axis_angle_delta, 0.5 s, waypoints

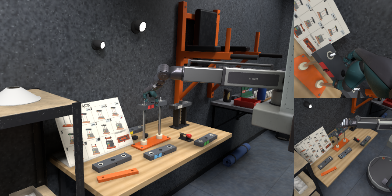R 597 485 249, 7 -29 -95, 96 26 -1, 49, tips 18 10 123, 25 75 123, 8 72 125, -8 29 64, -17 31 56. Base. Camera -484 1373 586, 77 -61 -21, -62 -79 2

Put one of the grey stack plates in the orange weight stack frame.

position: 0.1 0.0 -7.1; rotation: -0.28 -0.01 0.96 0.5; gripper: 3.4; thumb: 0.0 3.4 -0.9; index: -0.3 -2.2 -0.4; middle: -0.2 -2.2 -0.9; ring: 0.0 0.0 -0.2; little: 0.1 0.0 0.1
